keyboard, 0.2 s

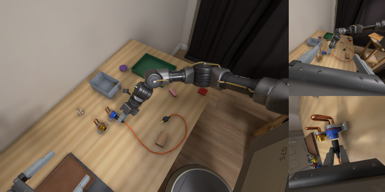R -159 749 341, -60 69 -40, 40 70 59, 19. L -221 426 60, 44 33 84, 87 8 -48, 110. Base. Camera 788, -4 84 55, 100 5 0

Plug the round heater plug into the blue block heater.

R> a3 w3 x19
